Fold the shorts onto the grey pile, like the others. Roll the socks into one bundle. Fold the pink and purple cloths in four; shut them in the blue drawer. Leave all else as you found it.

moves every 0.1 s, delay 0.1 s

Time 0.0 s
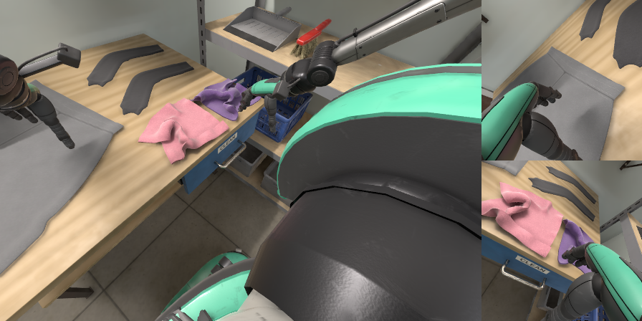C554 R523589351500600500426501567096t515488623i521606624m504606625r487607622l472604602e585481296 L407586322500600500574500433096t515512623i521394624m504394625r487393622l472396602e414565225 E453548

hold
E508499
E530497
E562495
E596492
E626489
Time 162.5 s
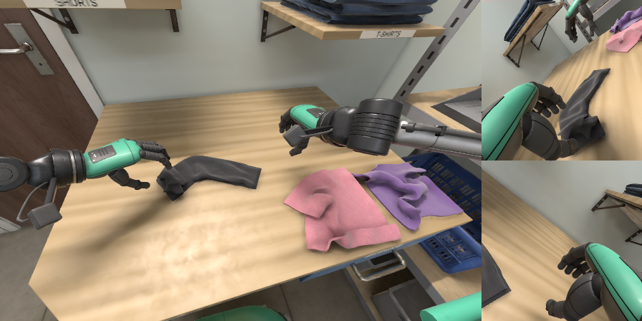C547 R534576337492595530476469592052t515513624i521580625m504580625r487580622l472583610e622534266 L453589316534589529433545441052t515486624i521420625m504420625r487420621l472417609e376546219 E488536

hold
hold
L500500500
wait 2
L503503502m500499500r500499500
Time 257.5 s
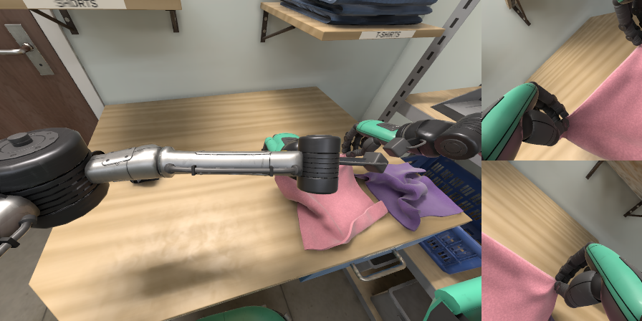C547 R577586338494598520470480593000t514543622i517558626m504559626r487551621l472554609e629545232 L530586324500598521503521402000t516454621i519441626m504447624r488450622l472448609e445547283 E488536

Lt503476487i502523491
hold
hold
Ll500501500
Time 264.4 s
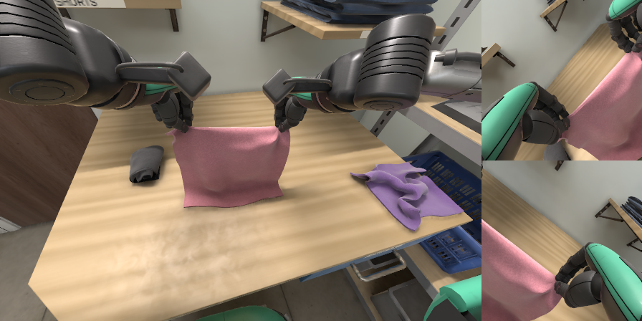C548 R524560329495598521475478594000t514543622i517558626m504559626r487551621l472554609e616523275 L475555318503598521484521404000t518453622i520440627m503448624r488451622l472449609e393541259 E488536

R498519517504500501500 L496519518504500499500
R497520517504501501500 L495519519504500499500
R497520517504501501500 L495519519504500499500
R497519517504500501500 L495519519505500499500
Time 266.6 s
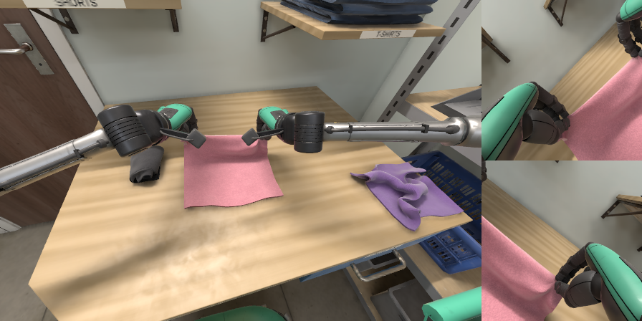C547 R518588354491593536476463590000t514544622i517558626m504559626r487551621l472554609e607530287 L469583346507593537484537409000t518453622i520440627m503448624r488451622l472449609e394556255 E488536

Re496488500 Le503489495
Re495488500 Le504488494
R501502500e494486500 Le505486494
Re493485501 Le505485493
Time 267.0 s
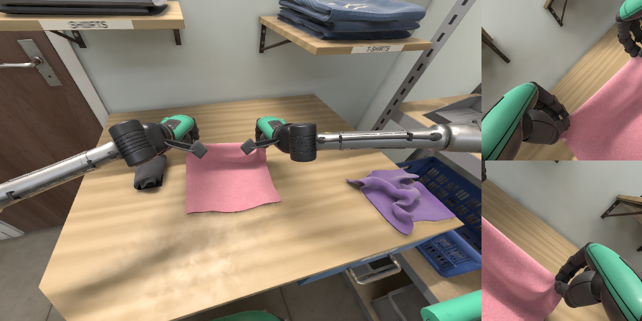C546 R518595358490593536476463590000t514544622i517558626m504559626r487551621l472554609e605533290 L468590349507593537484538409000t518453622i520440627m503448624r488451622l472449609e394559256 E488536

Re493485500 Le506485493
R501501500e493485500 L500501500e506485494
Re493486500 Le506486494
Re494488500 L499501500e505488495
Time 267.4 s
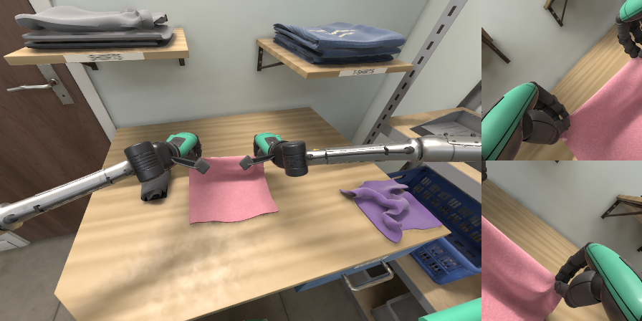C544 R517604362490593536476463590000t514544622i517558626m504559626r487551621l472554609e602537294 L467599353507593537485537409000t518453622i520440627m503448624r488451622l472449609e395563257 E488536

R502501500e495490500 Le505489496
R501501499e496493500 L500501500
Re498495500 L500499500
L500500500
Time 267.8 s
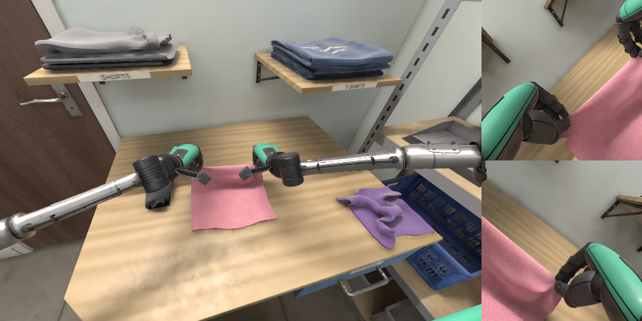C542 R516611364490593536476463590000t514544622i517558626m504559626r487551621l472554609e599539297 L467606355507593537485537409000t518453622i520440627m503448624r488451622l472449609e396565258 E488536

hold
hold
hold
hold
R502496497501501500500 L500496496
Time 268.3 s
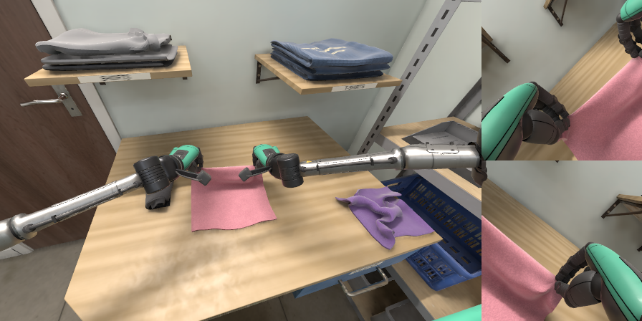C542 R516611364490593536476463590000t514544622i517558626m504559626r487551621l472554609e599539297 L467606355507593537485537409000t518453622i520440627m503448624r488451622l472449609e396565258 E488536

R503493493502501500500 L501493491502500500500
R504488485503501500500 L503490483503500500500
R506487479504502500500 L505489476504500500500
R507489475505502501500 L505490472505501500500
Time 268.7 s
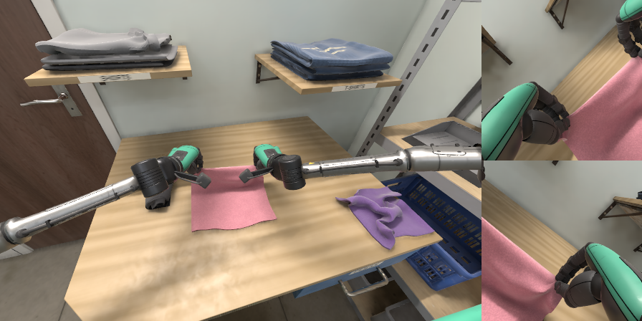C542 R517608360491592538477460589000t514544622i517558626m504559626r487551621l472554609e603539294 L468604351507592539485540410000t518453622i520440627m503448624r488451622l472449609e394566255 E488536

R507495473505502501500 L505495470505501499500
R506501471506501501500e510506490 L505502469506501499500e491505481
R506507470506501501500m500489495l500499500e507507492 L504509469506501499500
R506512471506501501500 L504514470506501499500
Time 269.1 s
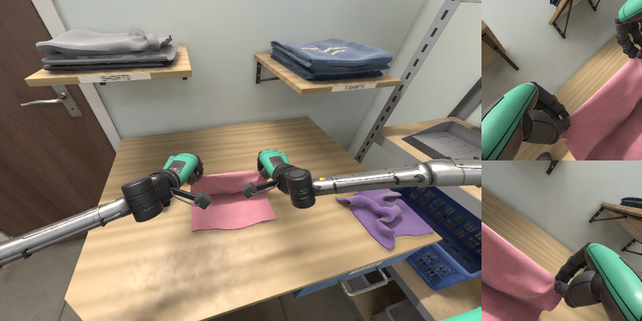C542 R519606350490588546479453586000t514544622i517558626m504559626r487551621l472554609e607541290 L470603339508588546484547413000t518453622i520440627m503448624r488451622l472449609e390568247 E488536

R506516473506502501500i503480492 L504517472506501499500
R505516477506501501500 L504518475506501499500
R504516480506500501500t504527486 L504519478505500499500
R504517483506500501500t502527486m502488495 L503520480505500498500
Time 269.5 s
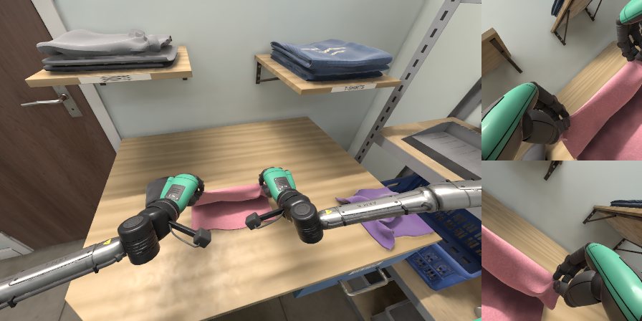C542 R521612340489584553482446582000t518544622i525557626m503559626r487551621l472553609e608547289 L472609329510584554483554418000t518453622i520440627m503448624r488451622l472449609e390574239 E488536

R503518485505500501500e499517497 L503520482505500498500
R503518487505500501500m501487494e498518497 L503520484505500499500
R503517488505500501500r500499500 L503520486505500499500
R502516489504500501500 L502519487504500499500
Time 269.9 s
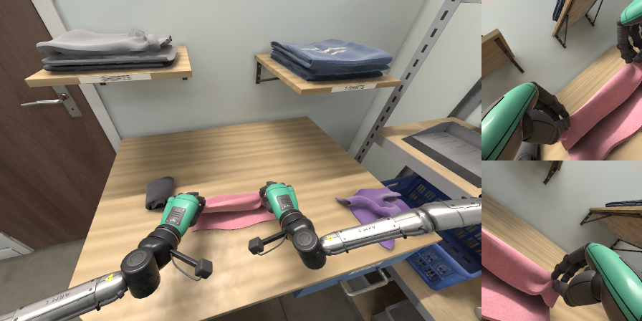C542 R523618335488580559482440578000t518544623i526557626m504560627r487551621l472553609e607552288 L473616323511580559484560421000t518453622i520440627m503448624r488451622l472449609e390578234 E488536

R501515490 L501518489503501500500e502505492
R501514491502501500500t501528486 L501516491502501500500e502503495
R502512492502501500500e497512498 L501515492e502504496
R501509494l500499500e500511496 L501512494501500499500e502504496
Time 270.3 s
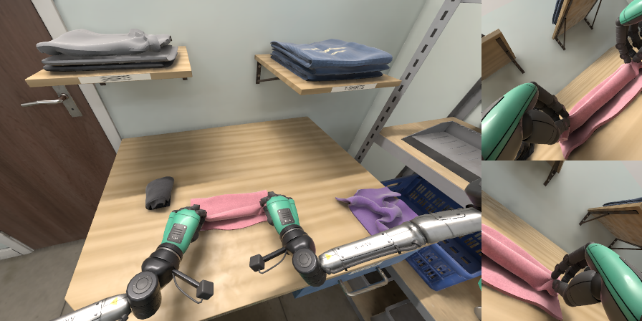C542 R523624331487577562483437576000t518544623i526557626m503560627r487550621l472553609e605556288 L474623318512577562484563424000t518453622i520440627m503448624r488451622l472449609e391580230 E488536

R501506497t501527485i494480491e501508495 L500507497
L500503499
hold
hold
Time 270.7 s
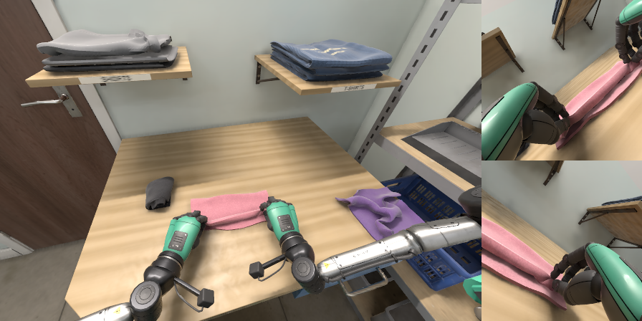C542 R523627329487577563484436575000t519544623i528557626m503560627r487550621l472552609e605560287 L474627317513576563485564425000t518453622i520440627m503448624r488451622l472449609e392582229 E488536

R500501500
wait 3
L499499500
hold
hold
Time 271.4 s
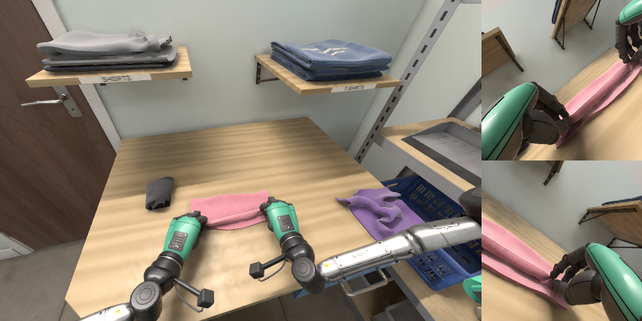C542 R523627329487577563484436575000t519544623i528557626m503560627r487550621l472552609e605560287 L474627317513577563485564425000t518453622i520440627m503448624r488451622l472449609e392582229 E488536

hold
R501499499t500525487i492483493m501487494r500501500l500501500 L500498500t501478488i500523491m501506497r500499500
R501497499t498512494i492489496m501491496r500504500l500504500 L500497499t499490496i500515495m501502499r500496500l500496500
R500496499t497494500i495500498m501499498r500510500l500511500 L500496499t497508501i499502498m501493500r500494499l499489500
R500496499t498492501i497500499m501499499r500507500l499507500 L500496498t495510502i497503498m500495501r500493500l500495500
R501496499t498486502i499507500m501505499r500509500l500506500 L500496499t496517502i499499498m500489501r500492500l500491500
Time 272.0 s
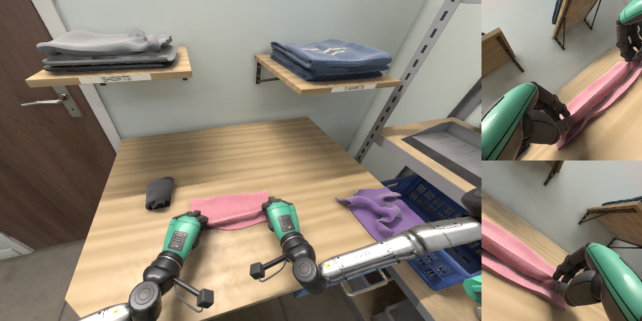C542 R523626329487577563484436575002t516541623i522557625m504559626r487556621l472559609e606559286 L474626317513577563485564425000t518456622i521439627m504445624r488447621l472442609e391581229 E488536

R500496499t499491502i499505501m500502500r500503500l500503500 L500495498t496512502i500500499m500495501l501496500
R499496499t500491500i500508500m500507500r500507500l500508500 L500495499t499510501i500493500m500493500r500491500l500493500
R500496499t500499500i500501500m500501500r500502500l501504500 L500496499t500502500i500497500m500498500r500495500l500496500
R500496499t500495500i500506500m500506500r500507500l501507500 L500496499t501505500i500492500m500494500r500491500l500492500
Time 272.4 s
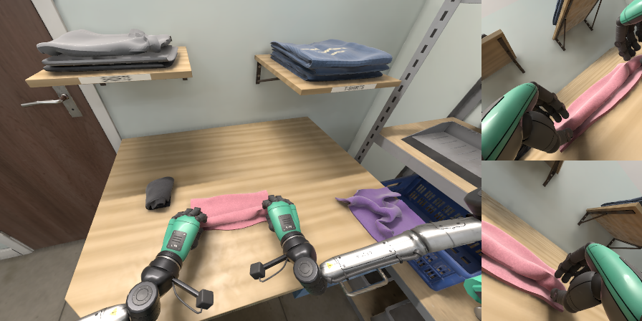C542 R524624328487577563484436575018t515530625i521563626m504563625r487562621l472564609e606559286 L474624316513577563485564425018t514471625i521439625m504437625r488439621l472437609e391581229 E488536

R500496498t500498500i500502500m500502500r500503500l500502500 L501496498t501501500i500498500m500498500r500497500l500497500
R501497496t500493500i500507500m500507500r500507500l500507500 L501497496t500506500i500493500m500494500r500493500l500493500
R502497493t500499500i500501500m500501500r500501500l500501500 L501498493t500502500i500498500m500498500r500499500l500498500
R502497490t500494500i500506500m500506500r500506500l500506500 L501498490t500507500i500493500m500493500r500494500l500493500
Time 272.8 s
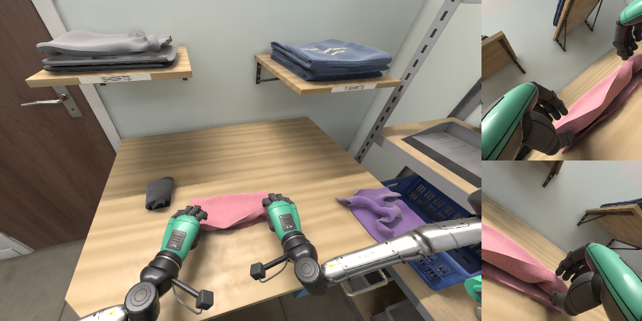C542 R524623328488577563484436575027t515526625i521568625m504568625r487568621l472570609e607558285 L474623315513577563485564425027t515474625i521433625m504432625r488432621l472430610e391581229 E488536

R501497489t500494500i500505500m500506500r500506500l500506500 L502497489t500506500i500494500m500494500r500494500l500494500
R501498492i500505500 L502497492r500495500
Rr500502500
R500500500
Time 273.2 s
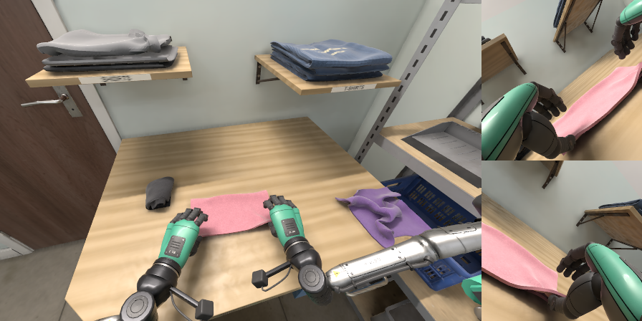C542 R524622324487577563484436575040t515519625i521574626m504575625r487575621l472577610e608559284 L475622312513577563485564425041t515481625i521425625m504425625r488425622l472423610e390580227 E488536

hold
L500500500
hold
R501500499500499500500 L500499499
R503501498498497500500m500499500 L500497498499501501500
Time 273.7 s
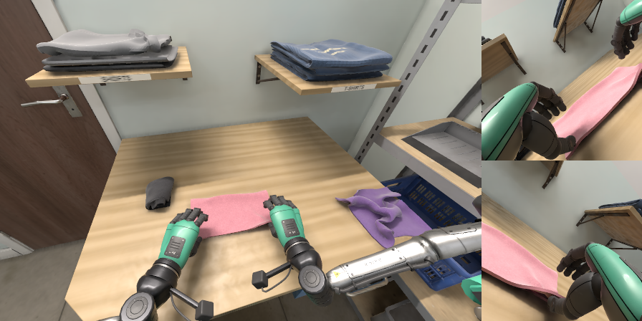C542 R524622324487577563484436575042t515518625i521575626m504575625r487576621l472578610e608559284 L475622311513577563485564425042t515481625i521425625m504425625r488425622l472422610e390580227 E488536

R507502497495494499500i500501500m500501500r500501500 L500493497497502501500t500501500r500499500
R511502497492490498500i500500499m500499500r501500500 L501488496496503501500t501500500r500499500
R515501498490487497500t500499500i500501500m500501500r500501500l500501500e528477468 L500485496495505502500t500501500i500499500m500499500r500498500l500499500
R519499501489485496500 L500484498493507502500r500499500
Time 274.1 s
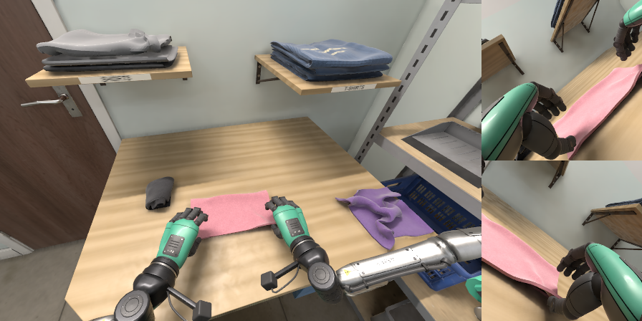C542 R527623322483582555474442578042t515518625i521575625m504575625r488576621l472578610e616552276 L475619310514579559481561423042t515482624i521425625m504425625r488424622l472422610e388577227 E488536

R523497504490485496500 L499484501492510503500t500502500i500498500m500498500r500499500l500498500
R527495506490484496500 L498483503491512503500t500501500i500500501m500499500l500500499
R530493507491487496500 L497483504491513504500t500502500i500499500m500499500r500499500l500498500
R531491508492490496500 L497484504491514504500t500501500l500499500
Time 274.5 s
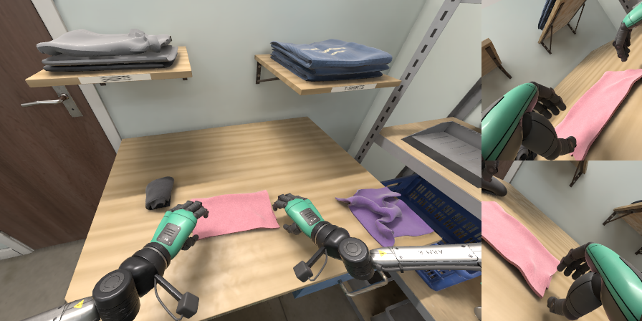C542 R535623323479589541457454578043t515517625i521576626m504576625r487577621l472579610e624544264 L475613310517585549470552420045t515483625i521423625m504423625r487423622l472421609e384570229 E488536

R530489510492494496500i500501500m500501500r500501500l500501500 L497486505492514504500t500501500i500498500m500499500r500499500l500498500
R530485514493497496500i500500499m500500499r501500500l500500499 L498487506493513504500i500499500l501500500
R530482517494500496500t500499500i500501500m500501500r500501500l500501500 L498489508493512505500t500501500i500499500m500499500r500499500l500499500
R529480519494500496500 L498489509493512505500r500499500
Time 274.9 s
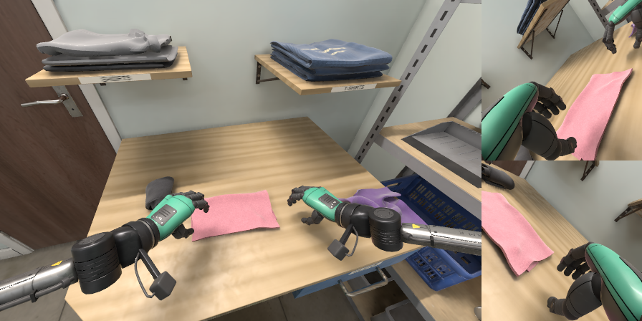C542 R547619327481594529447465577044t515517625i521576625m504577625r488577621l472579609e628538251 L474608311520591536452541422047t515484625i521422625m504422625r487422621l472419609e380559233 E488536

R528480520494500496500l500501500 L498490510493511504500t500501500i500499500m500499500r500499500l500499500
R526479520495500497500 L498491510494510504500e500475516
R525478520495501497500e497476505 L498493509495509503500e502476516
R520480518496500498500 L499494508496508503500e502482513
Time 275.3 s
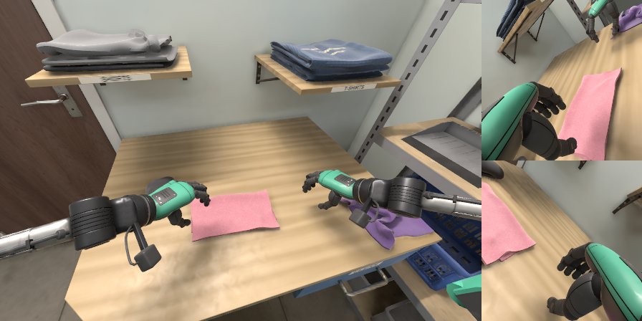C542 R559611335486597522445474580045t515517625i521577626m504577625r487578621l472580609e628531249 L473604315519595525438531428049t515485625i521421625m504421625r487421621l472418609e380550239 E488536

R514486513497500498500 L499496506496506502500e502488510
R508491508 Le502493506
R504496503 L500499501
hold
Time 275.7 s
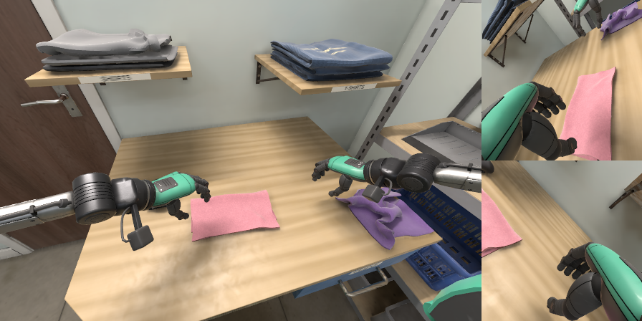C542 R566605340489598518445479581045t515517625i521577626m504577625r487578621l472580609e627525250 L473603317518597518432526432049t515485625i521421625m504421625r487421621l472418609e381544243 E488536

hold
hold
R493501498 L500501500500498500500
R486503495499502500500i500499500l500499500 L501504499499495501500t500499500m500501500r500501500l500501500
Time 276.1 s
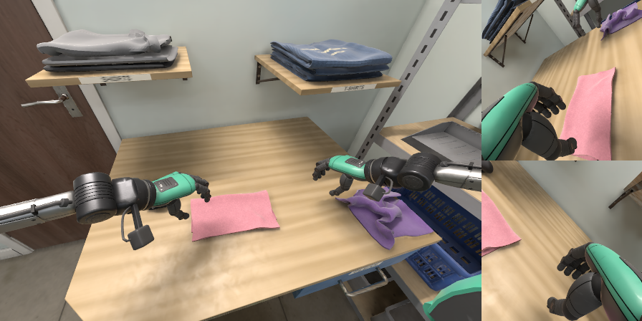C542 R566605340489598518445479581045t515517625i521577626m504577625r487578621l472580609e627525250 L473603317518597518432526432049t515485625i521421625m504421625r487421621l472418609e381544243 E488536

R476506490498504499500 L502508497498490501500i500501500
R468509487498506499500t500501500m500499500r500499500l500499500 L503511497497485501500t500498500i500502500m500502500r500502500l500502500
R463510486498507499500i500499500 L503513497497482501500t500495500
R463511486498507499500r500498500l500499500 L504513497497482502500t500498500i500502500m500502500r500502500
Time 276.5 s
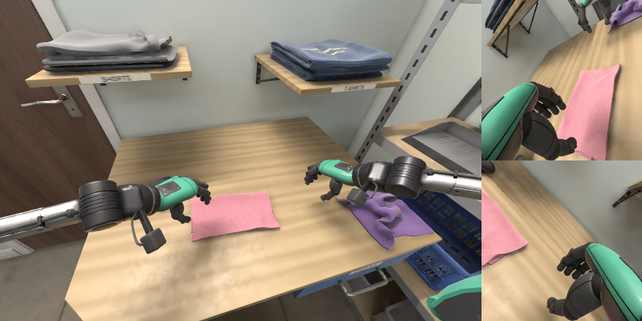C542 R555608336491598516450482584044t515517625i521576626m504577625r487577621l472579609e627532254 L473606317514597518443523421046t515484625i521422625m504422625r487422621l472420609e382550245 E488536

R465512487498507499500t501505499i500497499m500499499 L503513497497482502500t500497500i500502500l500502500
R466511488498508499500t500501500i500499500m500499500r500498500l500498500 L503513498497481501500t501493499i500505500m500503500r500502500l500503500
R469512488498508499500t500504500i500498500m500499500 L503514498497481501500t500499500i500501500m500501500l500502500
R472512488498507499500t500500501m500499500r500498500l500498500 L503514498497481502500t500495499i500503499m500502499r500502500l500502500e514515515
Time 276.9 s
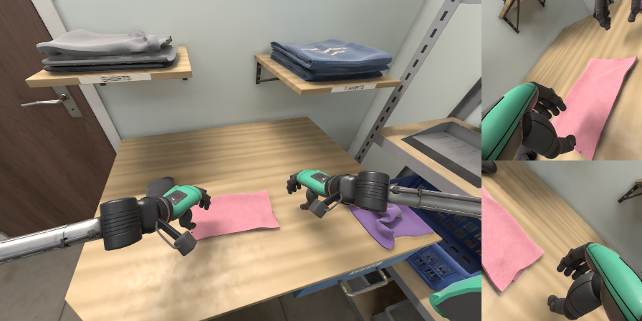C542 R541612331494599514459485590040t515520624i521575625m504576625r487575621l472577609e624543263 L474612315508598516465518408037t515478624i521426625m504425625r487424622l472422609e386558248 E488536

R475513490497507499500t500503500r500499500 L502514498497482502500t500502500i500501500m500501500e515514516
R477513491497507499500t500506499i500497500m500498500r500499500 L502514498497482502500i500499500m500500501e516514515
R480513492498507499500t500500499i500499500 L501514498497484502500i500500501m500501500r500501500l500501500
R483512493499506499500t500498500 L501513499498486501500m500501500
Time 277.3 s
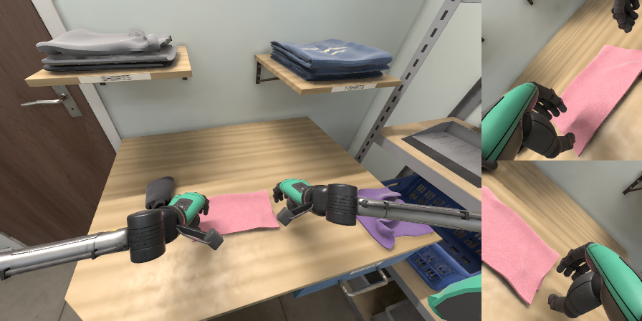C542 R532618327496599511468488594034t515524624i521572625m504574625r487574621l472576609e619553270 L475617314502599513489513401038t515479624i521426625m504426626r487426622l472424609e392563254 E488536

R485514493499504499500i500501500 L500514499498489501500i500501500
R486514493499503499500 L501514499498492500500
R489514494499503500500 L501513500498493500500
R491513496499504500500 L500512500499494500500
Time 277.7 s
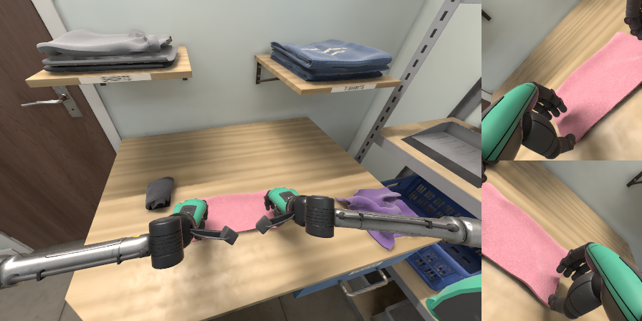C542 R526622324498599510473490596037t515521624i521573625m504573625r487574621l472576609e615560273 L475622314500599511503511401037t515479624i521427625m504427625r487426622l472424609e395567256 E488536

R494510497 L500509500499495500500
R496506498 L500507499499497500500
hold
R500501500
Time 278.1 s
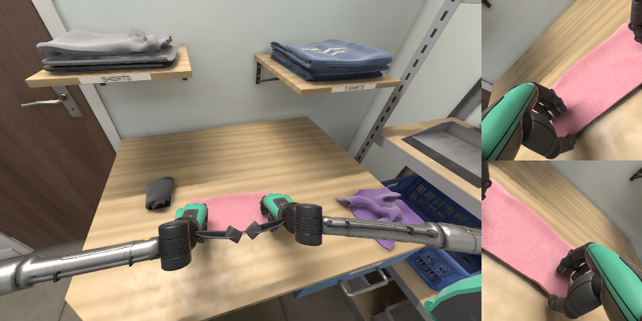C542 R524627323498600509477491597037t515521624i521573625m504573625r487574621l472576609e613564275 L475626314499600509510509401037t515479624i521427625m504427625r488426622l472424609e398570256 E488536

hold
hold
R500499500500501500500
hold
R500500499500500500500
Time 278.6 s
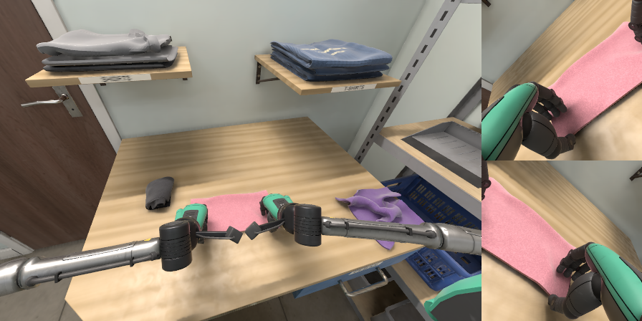C542 R524627323499600509477491597037t515521624i521573625m504573625r487574621l472576609e612565275 L475627314499600509510509401037t515479624i521427625m504427625r488426622l472424609e398570256 E488536

L500500500
R500501500 L500501500
R500503500 L500503500
R500505500 L500505500
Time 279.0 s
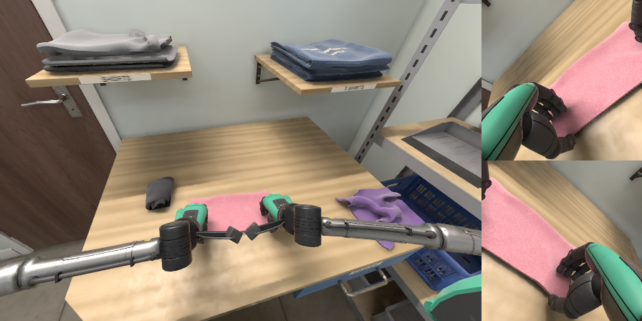C542 R524628323499600509477491597037t515521624i521573625m504573625r487574621l472576609e612565275 L475627314499600509510509401037t515479624i521427625m504427625r488426622l472424609e398570256 E488536

R500506500 L500506500
R500505500 L500506500
R500505500 L501505500
R500505500 L500504500
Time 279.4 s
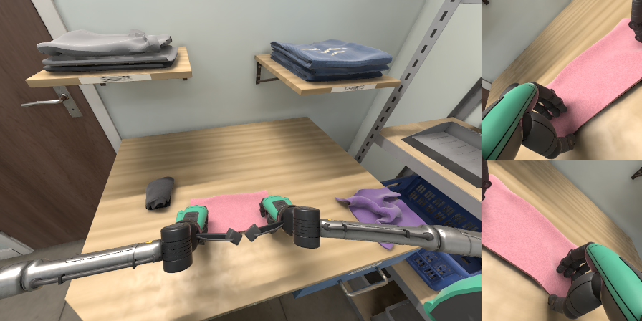C542 R524629323498600509477490597037t515521624i521572625m504573625r487574621l472576609e612565275 L475629314499600509510509401037t515479624i521427625m504427625r488426622l472424609e398571256 E488536

R500505500i500501500
L500503500
hold
Rm500500501 Lt499500500
hold
Rt501502500i500499500m500498500r500498500l500497500 Lt500498500i500502500m500502500r500502500l500502500
Rt501506499i500498500m500499500r500494500l500494500 L500503501t500495500i500503500r500506500l500506500
R500505501t501514497i500494499m500497499 L500503502t501486498i500507499m500504499
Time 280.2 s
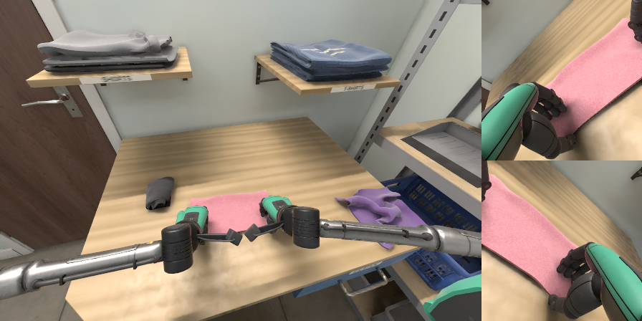C542 R524629323498600510477490597036t515521624i521572625m504573625r487572621l472574609e612566275 L475630315499600510510510401036t515479624i521428625m504427625r487427622l472426609e398571256 E488536

R500505502t502524494i500488498m500494499 L500503502t502476493i500513497m500507498r500505500l500505500
R500504502t503527491i500485496m500492498r500498500l501498500 L499503502t502472490i500517496m500509498r500504500l500504500
R500504501t502521492i499485496m500492498r500497500l501497500 L499502501t502482493m500508499r500504500l500504500
R500503501t501512496i499489497m500493499r500496500l500495500 L499502501t501492498i500509498m500506500r500504500l500504500
